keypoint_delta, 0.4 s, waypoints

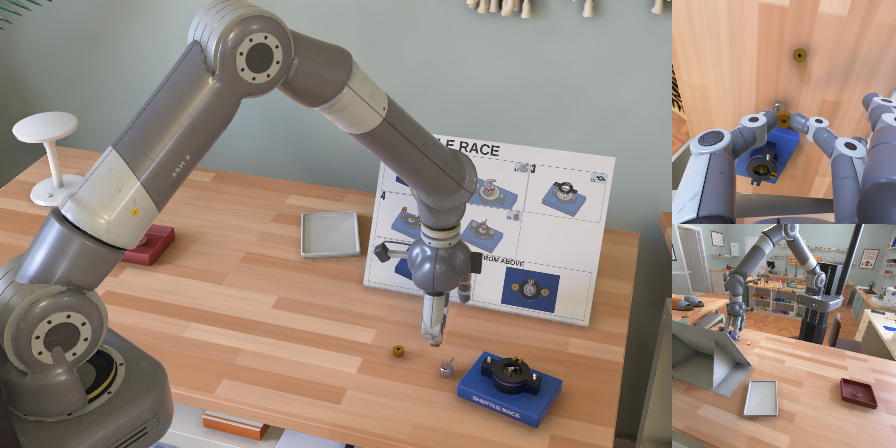R 134 921 1130, 0 100 0, 26 -1 97, 13, tips 0 -19 175, 30 97 175, 0 17 177, -30 99 175. Base. Camera 1013, -2 54 84, 100 3 0

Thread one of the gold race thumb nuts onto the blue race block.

R562496462517500514480500485t500511496i500497501m500483493r500500500 B500500500
